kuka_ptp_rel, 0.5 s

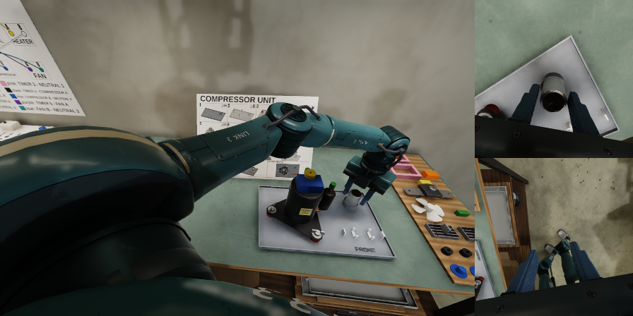R joints 114 74 -99 119 -77 100 80, 366 -329 278, -1 0 -100, -57 -82 1, 48. L joints 83 6 -106 37 -81 74 30, 614 106 59, 0 0 -100, -2 -100 0, 44. Torso joints 476. Base. Head 48 41. Camera 85 63 552, 50 56 -66, 75 -67 0

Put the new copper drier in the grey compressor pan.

L: PTP_REL {A1 8.41, A2 3.51, A3 2.06, A4 7.24, A5 1.69, A6 7.06, A7 3.05}
